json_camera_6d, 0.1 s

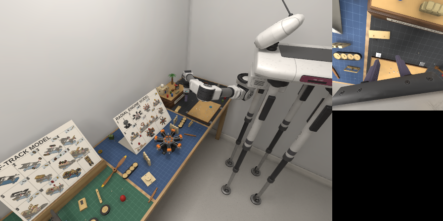R 173 -106 1420, 3 77 64, 18 -63 75, 44. Base. Camera 965, -3 -76 -65
{"arm": {"position": [0.173, -0.106, 1.420], "rotation": [-0.983, -0.096, 0.158, 0.183, -0.632, 0.753], "gripper": 0.044}, "base": [0.000, 0.000, 0.000]}

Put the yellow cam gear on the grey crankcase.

{"arm": {"position": [0.203, -0.139, 1.462], "rotation": [-0.983, -0.095, 0.160, 0.183, -0.636, 0.750], "gripper": 0.044}, "base": [0.000, 0.000, 0.000]}
